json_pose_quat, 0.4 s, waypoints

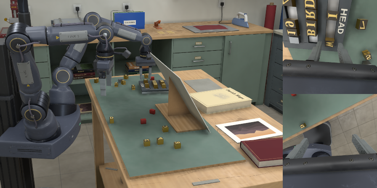R 381 -246 1095, 0 0 -100, -1 -100 0, 110. L 489 417 926, 0 0 -100, -98 -20 0, 39. Base. Camera 636 -1589 1587, -8 93 -36, 100 9 0
{"right": {"position": [0.381, -0.246, 1.095], "rotation": [0.000, 1.000, -0.004, -0.002], "gripper": 0.110}, "left": {"position": [0.489, 0.417, 0.926], "rotation": [0.000, -0.775, 0.632, -0.002], "gripper": 0.039}, "base": [0.000, 0.000, 0.000]}

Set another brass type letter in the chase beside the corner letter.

{"left": {"position": [0.432, 0.407, 0.945], "rotation": [0.000, -0.895, 0.447, -0.002], "gripper": 0.040}}
